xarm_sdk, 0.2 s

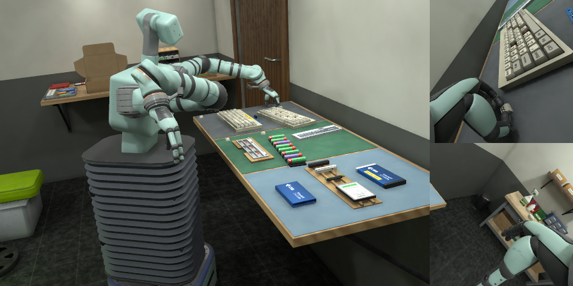R 379 -590 1052, 0 0 -100, 60 -80 0, 81, tips 13 -10 103, 18 89 104, 3 90 105. L 475 570 825, 0 0 -100, -93 36 0, 5, tips 14 -25 91, 15 -49 92, 6 -37 57. Base. Camera 745 -1460 1413, -27 90 -35, 96 25 -9
right.set_servo_cartesian([379.5, -589.8, 1052.5, 179.9, -0.1, 36.6])
right.set_gripper_position(850)
right.move_thumb(12.7, -10.3, 103.3)
right.move_index(17.8, 89.0, 104.3)
right.move_middle(3.4, 89.6, 105.3)
left.set_servo_cartesian([474.8, 570.3, 824.7, -179.8, 0.2, -110.9])
left.set_gripper_position(53)
left.move_thumb(14.5, -25.2, 90.7)
left.move_index(15.2, -48.9, 92.1)
left.move_middle(5.7, -36.9, 57.2)
base.move(0.0, 0.0, 0.0)

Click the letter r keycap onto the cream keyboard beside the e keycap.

right.set_servo_cartesian([379.6, -589.5, 1052.5, 179.9, -0.1, 36.6])
right.move_thumb(12.6, -10.3, 103.3)
left.set_servo_cartesian([475.0, 570.8, 836.5, -179.8, 0.1, -110.9])
left.set_gripper_position(0)
left.move_thumb(14.7, -28.8, 89.4)
left.move_index(15.8, -45.2, 90.5)
left.move_middle(5.6, -36.9, 55.7)
base.move(-0.1, 0.0, 0.0)
